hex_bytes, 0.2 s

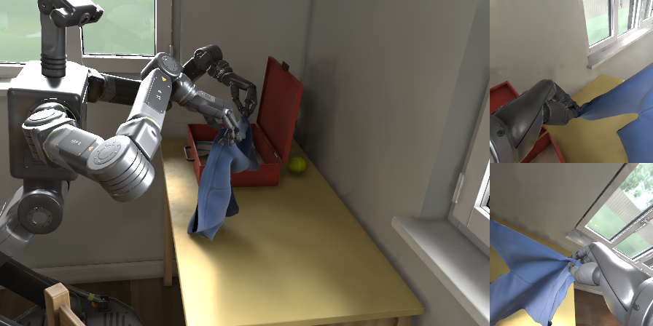R -19 462 1110, 25 97 6, 97 -25 -2, 0, tips 22 63 116, 21 86 129, 4 43 124, -13 69 122, -27 71 110. L 41 499 1420, 17 88 -44, -95 27 16, 0, tips 15 -43 124, 24 -48 125, 5 -49 127, -13 -47 122, -28 -49 109. Base. Camera 818, 3 43 90, 100 -8 0

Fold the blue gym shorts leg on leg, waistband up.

76E86D88083580282EFFF80080080080080080080080080080080080080080080083B7618B97C28197FBFFF800800800800800800800800800800800800800800800800800800
